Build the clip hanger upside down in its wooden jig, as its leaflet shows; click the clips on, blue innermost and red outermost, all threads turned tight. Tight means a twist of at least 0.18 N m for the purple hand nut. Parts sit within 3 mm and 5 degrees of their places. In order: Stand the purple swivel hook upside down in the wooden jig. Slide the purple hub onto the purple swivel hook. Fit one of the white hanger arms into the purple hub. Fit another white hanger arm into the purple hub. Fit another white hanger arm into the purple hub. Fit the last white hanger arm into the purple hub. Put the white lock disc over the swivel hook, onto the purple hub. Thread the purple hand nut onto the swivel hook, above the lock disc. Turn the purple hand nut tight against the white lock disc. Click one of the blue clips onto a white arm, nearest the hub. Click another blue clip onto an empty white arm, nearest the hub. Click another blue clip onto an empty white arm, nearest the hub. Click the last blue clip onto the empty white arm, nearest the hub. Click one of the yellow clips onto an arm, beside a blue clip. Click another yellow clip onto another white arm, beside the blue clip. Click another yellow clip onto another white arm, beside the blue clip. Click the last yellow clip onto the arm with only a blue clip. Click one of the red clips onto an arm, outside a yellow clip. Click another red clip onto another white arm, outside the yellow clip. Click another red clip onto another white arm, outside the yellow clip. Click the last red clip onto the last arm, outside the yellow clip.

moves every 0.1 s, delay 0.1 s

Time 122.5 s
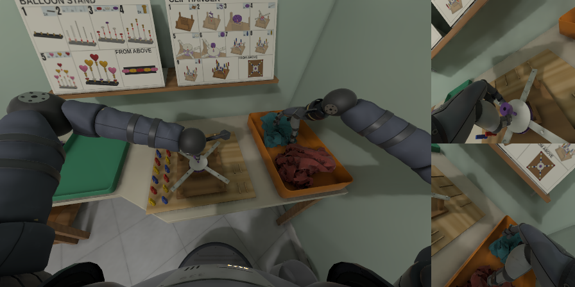C549 R571607357499600500468500595092t515493624i524601625m506600625r490540566l479540560e628570272 L480623335500600500533500405013t515473624i515436626m507455562r490457556l478458551e410550308 E500549

hold
hold
hold
L500500500
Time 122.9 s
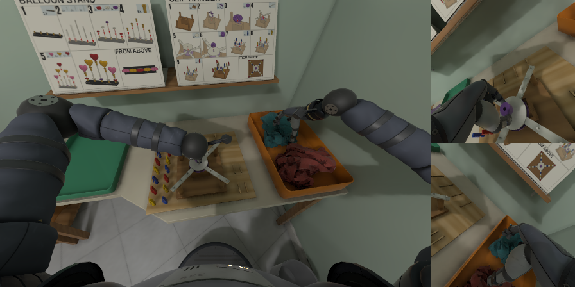C549 R571607357500600500468500595092t515493624i524601625m506600625r490540566l479540560e628570271 L481625334500600499533499405013t515473624i515436626m507455562r490457556l478458551e412553308 E500549

L500503501
L499505501501500500500
L499506500
L500506500501500499500
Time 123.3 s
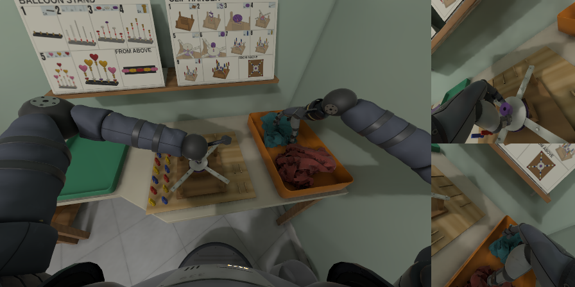C549 R571607357500600500468500595092t515493624i524601625m506600625r490540566l479540560e628570271 L480626335500600500533500405013t515473624i515436626m507455562r490457556l478458551e412553308 E500549

L500506500
L500505500500500500500
L500505500
L500504500
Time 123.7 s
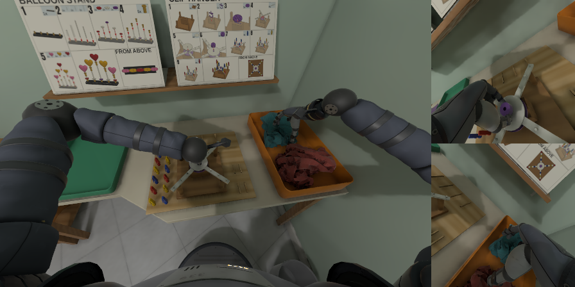C549 R571607357500600500468500595092t515493624i524601625m506600625r490540566l479540560e628570271 L481629335501600501533500405013t515473624i515436626m507455562r490457556l478458551e412555308 E500549

hold
L500500500
hold
hold
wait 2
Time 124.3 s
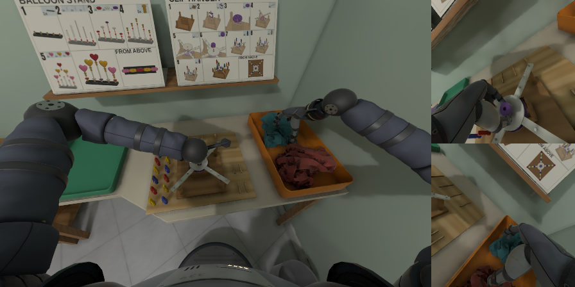C549 R571607357500600500468500595092t515493624i524601625m506600625r490540566l479540560e628570271 L481629335501600501533500405013t515473624i515436626m507455562r490457556l478458551e412556308 E500549

hold
L500500500500521500500
L500501500500543500500e465489483
L498501499500551500500
L498501499500551499500t502486496i502514496e466484478
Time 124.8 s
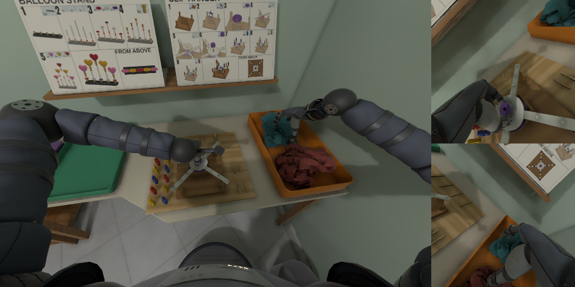C549 R571607357499600500468500595092t515493624i524601625m506600625r490540566l479540560e628570271 L481629335500600500492500400013t516473624i515436626m507455562r490457556l478458551e405553305 E500549

L499501500500549499500
L500501500500547500500
L500501500500536499500e500473496
L500501500500522499500
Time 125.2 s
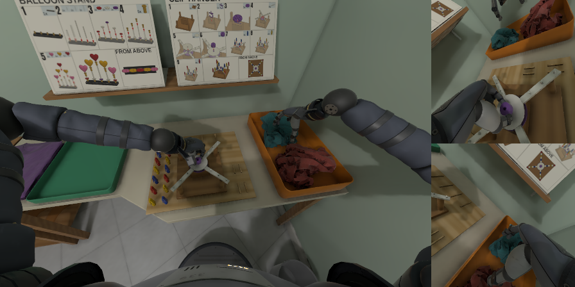C549 R571607357500600500468500595092t515493624i524601625m506600625r490540566l479540560e628570271 L480629335500600500429500429013t517473624i515435626m507455562r490457556l478458551e395545298 E500549

L500501500499515500500
L500501499499513500500
L500501499499513500500e518476504
L499501500500513500500
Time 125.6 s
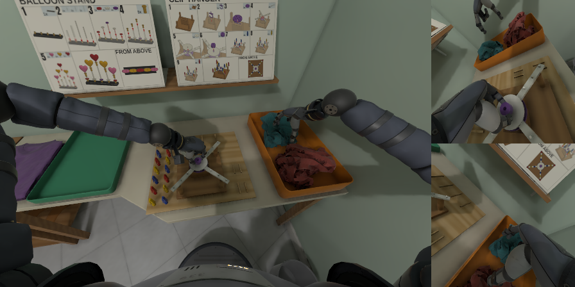C549 R571607357500600500468500595092t515493624i524601625m506600625r490540566l479540560e628570271 L481630335501600499415500448013t517473624i515435626m507455562r490457556l478458551e399535299 E500549

L499501501501512500500
L500501501500512500500
L500501500499514500500
L498501500500514500500
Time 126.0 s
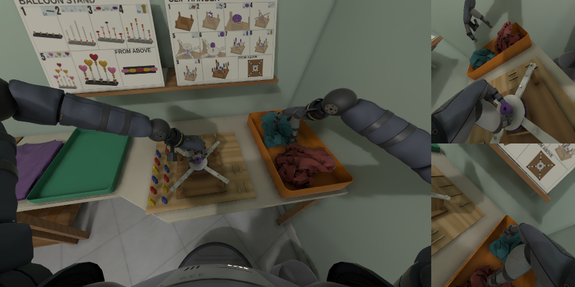C549 R571607357499600500468500595092t515493624i524601625m506600625r490540566l479540560e628570272 L481629335501600499406501465013t517473624i515435626m507455562r490457556l478458551e400534299 E500549

L499501500500518500500e488535498
L501501500500527501500t499487497e489547498
L500501500500535500500
L498502500500542500500
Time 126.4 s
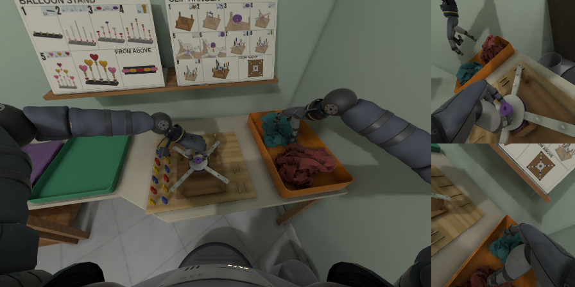C549 R571607357499600500468500595092t515493624i524601625m506600625r490540566l479540560e628570272 L481629335500600499400500498013t517473624i515435626m507455562r490457556l478458551e394550298 E500549

L499502500500548500500
L500502500500552501500
L500502500500552501500e544508523
L500502500500552501500
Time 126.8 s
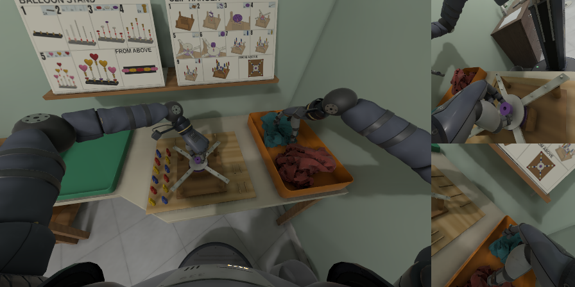C549 R571607357500600500468500595092t515493624i524601625m506600625r490540566l479540560e628570271 L481629335501600500423501564013t516473624i515435626m507455562r490457556l478458551e404561304 E500549

L499502500500552501500e547500518
L499502500500552501500e546494515
L500502500500551502500
L500501500500536502500
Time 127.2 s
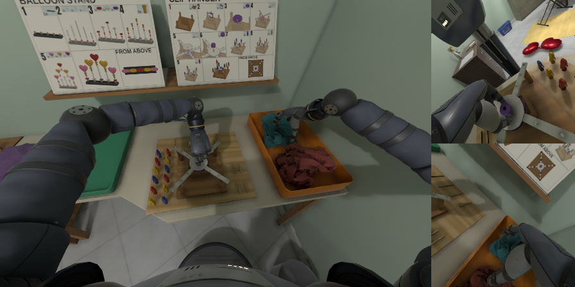C549 R571607357500600500468500595092t515493624i524601625m506600625r490540566l479540560e628570271 L481630335501600499489501599013t516473624i515435626m507455562r490457556l478458551e422561312 E500549

L499501501500516502500
hold
hold
L499502501501500501500
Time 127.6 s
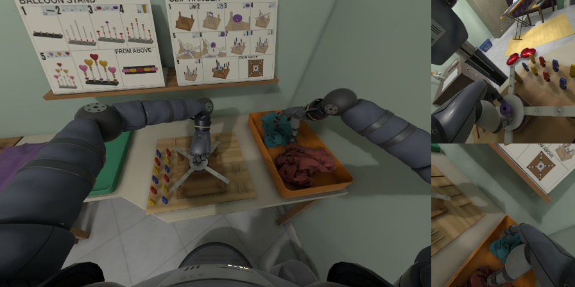C549 R571607357500600500468500595092t515493624i524601625m506600625r490540566l479540560e628570271 L481629335500600499513501599013t516473624i515435626m507455562r490457556l478458551e430561314 E500549

Lt500488497i502513497
Lt500495499i501506499
Lt500501500i500499500
Lt500502500i500498500
Lt500503500i500497500
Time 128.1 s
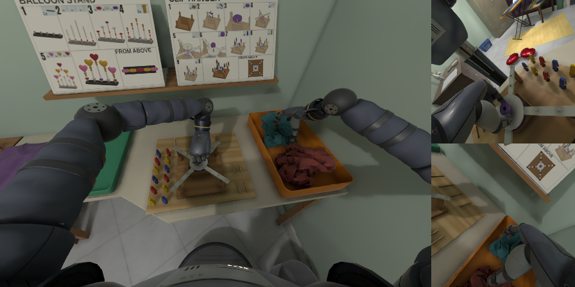C549 R571607357500600500468500595092t515493624i524601625m506600625r490540566l479540560e628570271 L481629335500600499513501599015t516474624i515434626m507455562r490457556l478458551e430561314 E500549

Lt500504500i500497500
Lt500504500i500495499m500501504r500501502l500501501
Lt499502500m500501506r500502506l501502505
Li500498500m499500506r500502504l500501504
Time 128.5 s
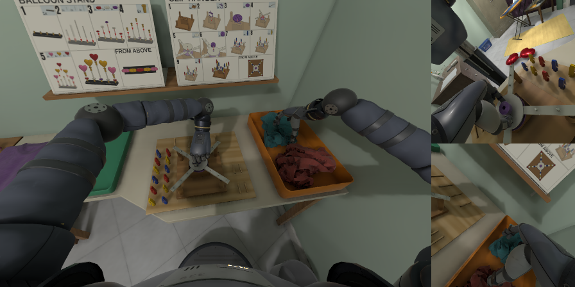C549 R571607357500600500468500595092t515493624i524601625m506600625r490540566l479540560e628570271 L481630335499600499513501599020t516477624i515431626m507455563r490457556l478458551e430561313 E500549

Lm499500506r500503504l500500504
Lm499501505r500502504l500501504
L500500500500484500500m500501504l501501504e490497498
L500500500500461500500m500500502
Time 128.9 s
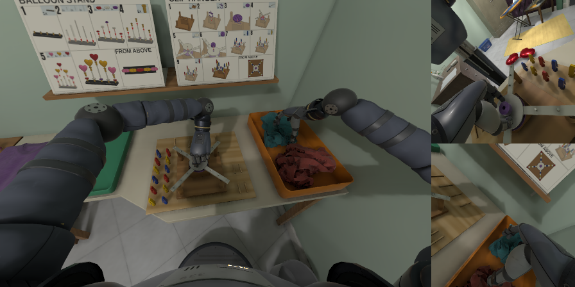C549 R571607357500600500468500595092t515493624i524601625m506600625r490540566l479540560e628570271 L481630335499600500513501599022t515479624i515427626m506456571r490460562l478460556e430561313 E500549

L498500500500448500500m500500502r500500502e458502489
L497500500500445499500l500500501
L498499501500444499500r500499501e450499481
L499500500500444499500r500499501
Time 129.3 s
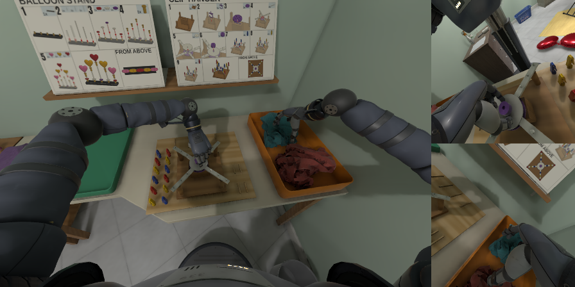C549 R571607357499600500468500595092t515493624i524601625m506600625r490540566l479540560e628570271 L481631335499600499447500585022t515479624i515427626m506457574r490461565l479461559e415562309 E500549

L499500500500445500500e455489476
L499500500500446500500
Re500500500 L500500500501453499500e475478483
L500500499501463499500i500501499
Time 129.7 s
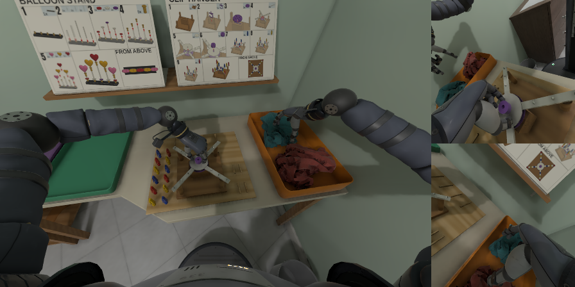C549 R571607357499600500467500595092t515493624i524601625m506600625r490540566l479540560e628570271 L480630335499600499404499529021t515479624i515428626m506457574r490460566l478461560e397557300 E500549

L500500500500470499500
L500500500500473499500e503469499
L500500499500476500500
L500499498500479500500e507477501
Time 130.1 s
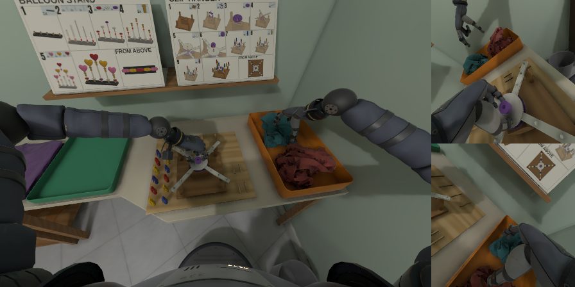C549 R571607357500600500468500595092t515493624i524601625m506600625r490540566l479540560e628570271 L480630335501600499405500470021t515479624i515429625m506457574r490460566l478461560e394545297 E500549

L500500499500480500500
L500500500500480500500
L500500500500474500500
L499500500500465500500
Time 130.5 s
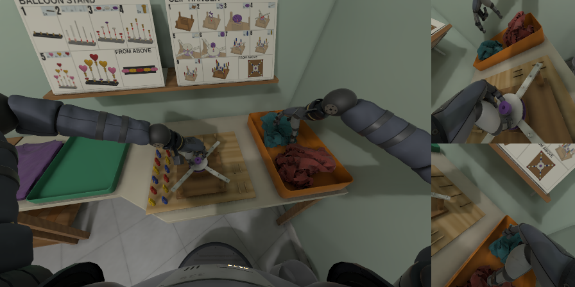C549 R571607357499600500468500595092t515493624i524601625m506600625r490540566l479540560e628570271 L480630335501600499418500443021t515479624i515429625m506457574r490460566l478461560e395542297 E500549

L500499501501460500500e502528504
L500500501501454500500t500496500i500502500
L501500500500447500500t501491499i501506499m500500497r500500498l501500498e528518520
L501500500500444500500t501500500i500498500m500499500r499500500l501500500
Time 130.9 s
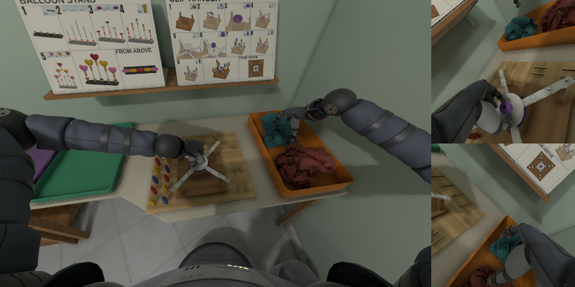C549 R571607357500600500468500595092t515493624i524601625m506600625r490540566l479540560e629570271 L480630335501600500463500407020t515478624i515429625m506457574r490460566l478461560e395555299 E500549

L501500500500444501500t500503501i499497501m500500501r500500501e545518524
L501501499500445501500t500505501r500500501l500500501
L501500499499445501500e548510518
L501501499499445501500t500501500e550490517
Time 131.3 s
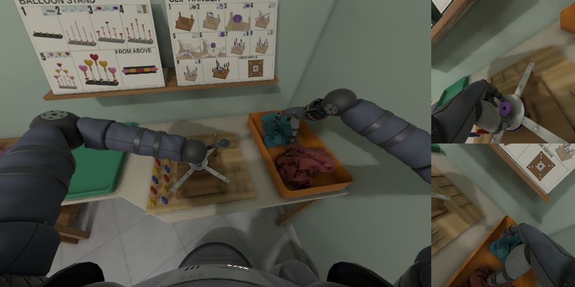C549 R571607357500600500468500595092t515493624i524601625m506600625r490540566l479540560e628570271 L480630335502600501544500410021t515478625i515428625m506457574r490460566l479461560e412563308 E500549

L501500499499448502500i500501500e548477514
L501499499499467502500
L500499499499488501500
Le504496501
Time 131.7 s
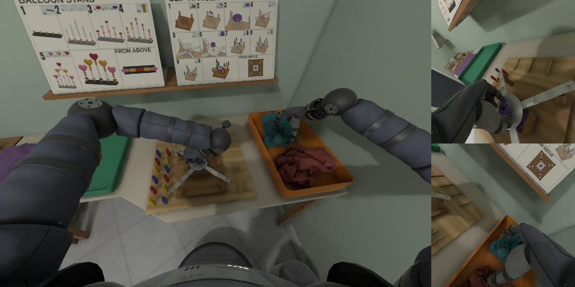C549 R571607357500600500468500595092t515493624i524601625m506600625r490540566l479540560e628570271 L480630335500600502591501459021t515478625i515428626m506457574r490460566l479461560e428558313 E500549

Re500499500
L500500500
hold
hold
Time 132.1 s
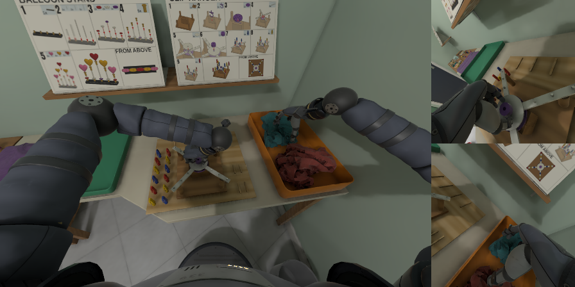C549 R571606357500600500467500595092t515493624i524601625m506600625r490540566l479540560e628570271 L480630335500600501592501460021t515478625i515428626m506457574r490460566l479461560e430556314 E500549

hold
Lt500494500i500506500
hold
Lt500494500i500506500
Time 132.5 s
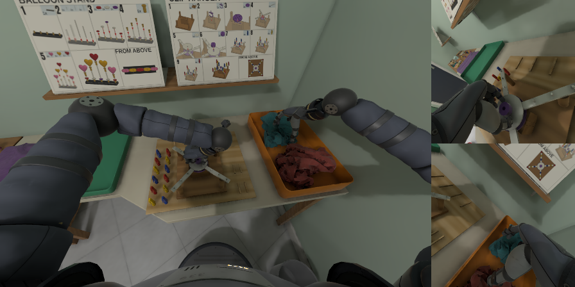C549 R571607357500600500468500595092t515493624i524601625m506600625r490540566l479540560e628570271 L480630334500600501592501460019t515477625i515429626m506457574r490460566l479461560e430556314 E500549

Lt500499500i500504500
L500500500t500495498i501506498m500500499r500500499
Lt500490497i501511497m500500497r500500497l500500498
Lt501485496i502513496l501500497
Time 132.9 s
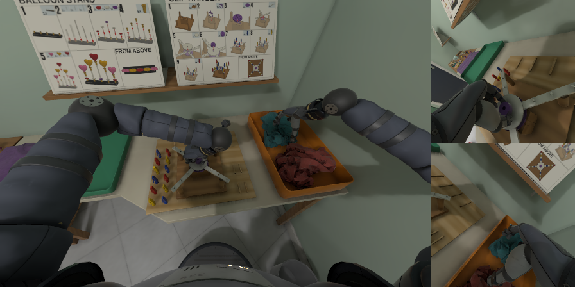C549 R571607357500600500468500595092t515493624i524601625m506600625r490540566l479540560e628570271 L480630334500600501592501460014t515475625i515433626m506457574r490460566l479461560e430556314 E500549

Lm500500497r500500497
L500499500500511500500m500500497r500500497l501499497
L500499500500530500500m500500497r500500497
L499499500500544500500m500500497r500500497l500500498
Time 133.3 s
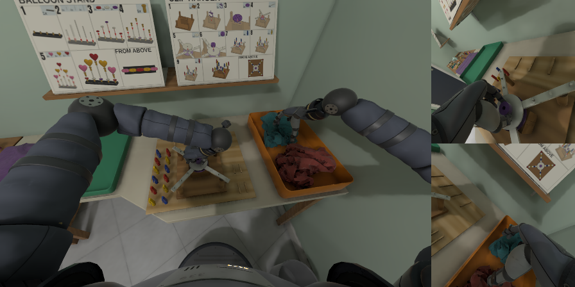C549 R571607357500600500468500595092t515493624i524601625m506600625r490540566l479540560e628570271 L480630334500600501589501455013t515473624i515434625m506457570r490460562l479461556e429556313 E500549

L499499500500549499500m500500497r500500497l500500498
L499499500500549499500e464482488
L500499500500549500500m500500497r500499498l500499498
L500499500500549500500e463484483
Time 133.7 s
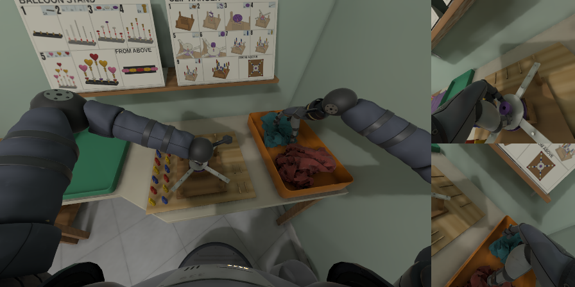C549 R571607357499600500467500595092t515493624i524601625m506600625r490540566l479540560e628570271 L480630335501600500539500408012t516473624i515434625m506457567r490460559l479460554e416549310 E500549

L500499500500549499500
L500499499500549499500t499487497m500499498r499499499l500499499e468485480
L499500499500549499500
L500499500500544499500e490476488
